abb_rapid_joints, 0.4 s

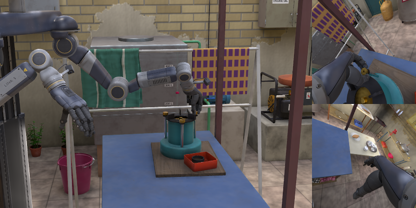R joints 54 56 -66 120 39 -98 40, 463 -203 331, 0 0 -100, 100 0 0, 96, tips 15 -12 123, 21 106 124, 4 106 125, -13 107 122, -28 104 102. L joints 33 51 -12 51 -24 -86 64, 547 563 202, 0 -1 -100, 1 -100 1, 19, tips 15 -30 124, 24 -63 125, 6 -66 125, -9 -41 65, -21 -39 59. Torso joints 715. Base. Camera 1268 -1162 735, -46 85 -26, 88 48 -1
T_ROB_R: MoveAbsJ [54.2,56.5,-66.0,119.9,39.5,-98.3,40.5], vmax, fine, tool0;
T_ROB_R: g_MoveTo 96.0;
T_ROB_R: Set_thumb [14.9,-12.0,123.1];
T_ROB_R: Set_index [21.1,105.6,124.2];
T_ROB_R: Set_middle [3.9,106.3,125.3];
T_ROB_R: Set_ring [-12.5,106.7,121.6];
T_ROB_R: Set_little [-28.2,104.4,102.2];
T_ROB_L: MoveAbsJ [33.3,51.2,-11.6,51.1,-24.0,-85.8,64.4], vmax, fine, tool0;
T_ROB_L: g_MoveTo 18.9;
T_ROB_L: Set_thumb [15.3,-30.3,124.2];
T_ROB_L: Set_index [23.6,-62.7,124.9];
T_ROB_L: Set_middle [6.0,-65.6,124.7];
T_ROB_L: Set_ring [-9.5,-40.5,65.3];
T_ROB_L: Set_little [-21.1,-39.3,58.9];
Set_torso [714.8];
Set_base [0.0,0.0,0.0];

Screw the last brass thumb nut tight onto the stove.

T_ROB_R: MoveAbsJ [54.1,56.5,-66.0,119.7,39.5,-98.2,40.4], vmax, fine, tool0;
T_ROB_L: MoveAbsJ [46.0,43.5,-14.3,64.8,4.8,-70.9,8.6], vmax, fine, tool0;
T_ROB_L: g_MoveTo 2.4;
T_ROB_L: Set_thumb [15.9,-41.2,121.1];
T_ROB_L: Set_index [22.7,-57.9,123.7];
T_ROB_L: Set_middle [6.3,-60.4,123.0];
T_ROB_L: Set_ring [-10.4,-40.5,61.0];
T_ROB_L: Set_little [-20.1,-40.3,55.1];
